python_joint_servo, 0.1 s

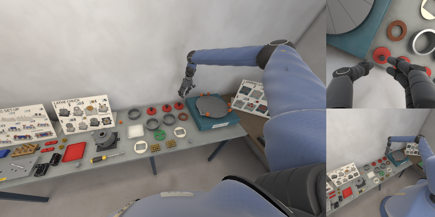R joints 96 43 -113 79 -68 8 13, 898 -393 183, 6 5 -100, -41 91 2, 32, tips 0 -28 177, 15 26 178, -15 26 178. Torso joints 836. Base. Head -12 46. Camera 137 -25 848, 68 -14 -72, -21 -98 0
arm.servo_j([1.678, 0.743, -1.975, 1.374, -1.185, 0.139, 0.223])
arm.gripper.move(0.032)
arm.move_thumb(0.000, -0.028, 0.177)
arm.move_index(0.015, 0.026, 0.178)
arm.move_middle(-0.015, 0.026, 0.178)
torso.move(0.836)
base.move(0.000, 0.000, 0.000)
head.move(-0.211, 0.803)

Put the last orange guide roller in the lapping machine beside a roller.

arm.servo_j([1.666, 0.705, -1.962, 1.415, -1.174, 0.124, 0.248])
head.move(-0.208, 0.804)
